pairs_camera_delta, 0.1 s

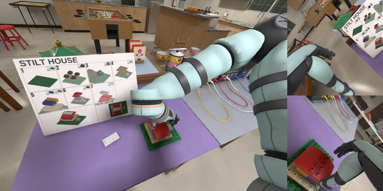R 75 115 414, -10 72 69, 93 -17 31, 68, tips 12 1 104, 18 81 105, 3 81 105. L -412 11 58, -10 71 69, 34 68 -65, 81, tips 13 10 103, 18 -89 104, 3 -90 105. Base. Head -21 29. Camera 1244, 10 -72 -69

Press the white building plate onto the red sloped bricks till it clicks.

R: position x=+1 y=-6 z=-5 rotation rx=-0.1 ry=+0.1 rz=-0.1 grip=+13 thumb thumb_x=+1 thumb_y=-8 thumb_z=-1 index index_x=+0 index_y=+4 index_z=+0 middle middle_x=+0 middle_y=+5 middle_z=+0 | L: position x=+0 y=+0 z=+1 rotation rx=-0.1 ry=+0.0 rz=+0.0 | base forward=+0 left=+0 turn_left=+0.0 | head pan=+0.1 tilt=+0.0
